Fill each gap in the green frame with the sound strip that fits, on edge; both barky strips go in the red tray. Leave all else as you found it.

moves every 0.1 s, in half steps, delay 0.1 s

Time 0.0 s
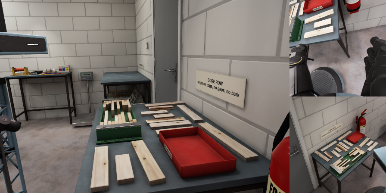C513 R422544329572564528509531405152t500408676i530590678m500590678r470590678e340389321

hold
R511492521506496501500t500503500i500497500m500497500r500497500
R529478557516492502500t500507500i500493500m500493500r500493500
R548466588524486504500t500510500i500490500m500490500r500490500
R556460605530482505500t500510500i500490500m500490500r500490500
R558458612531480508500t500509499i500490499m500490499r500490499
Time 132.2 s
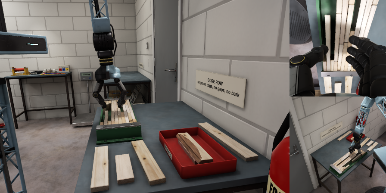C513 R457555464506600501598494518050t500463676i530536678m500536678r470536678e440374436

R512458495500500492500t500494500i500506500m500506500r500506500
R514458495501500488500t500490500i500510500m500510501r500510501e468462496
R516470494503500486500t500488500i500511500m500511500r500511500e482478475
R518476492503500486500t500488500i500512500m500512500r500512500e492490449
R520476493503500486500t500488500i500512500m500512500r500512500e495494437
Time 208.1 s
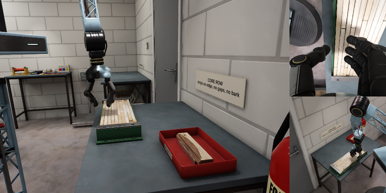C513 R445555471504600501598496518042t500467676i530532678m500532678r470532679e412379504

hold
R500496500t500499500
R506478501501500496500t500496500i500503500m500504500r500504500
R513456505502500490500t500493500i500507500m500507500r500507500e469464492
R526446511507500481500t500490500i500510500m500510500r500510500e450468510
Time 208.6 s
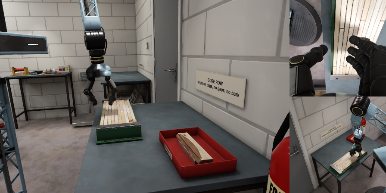C513 R446552472506600502598494518053t500461676i530537678m500537678r470537679e411377503

R535448515511500474500t500488500i500511500m500511500r500511500e441482528
R545450520515500467500t500488500i500512500m500512500r500512500e440496541
R550448521516500463500t500488500i500512500m500512500r500512500e440506549
R552446522516500463500t500488500i500512500m500512500r500512500e443516554
R552448522516500463500t500487500i500511500m500511500r500512500e450524551
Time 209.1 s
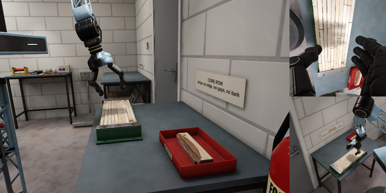C513 R457537476531594513593467516086t500445676i530554679m500554678r470554679e397372509

R548454521513500464500t500488500i500511500m500511500r500511500e459528547
R542460515512500468500m500507500e469528540
R527474509507500479500e483520527
Re495512513
hold
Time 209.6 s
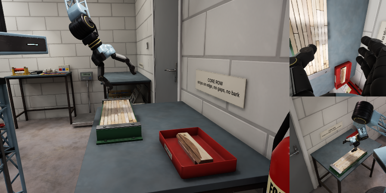C513 R468527480553582521582444512110t500432676i530566679m500566678r470566679e388377519

hold
hold
R500500500
hold
hold
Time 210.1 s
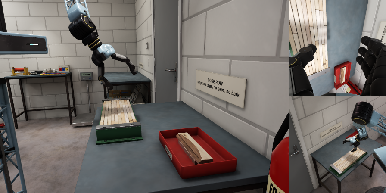C513 R468527480553582521582444512111t500432676i530567679m500566678r470566679e388377520

hold
hold
hold
hold
hold
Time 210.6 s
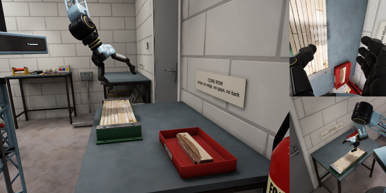C513 R468528480553582521582444512111t500432676i530567679m500566678r470566679e388377520

done
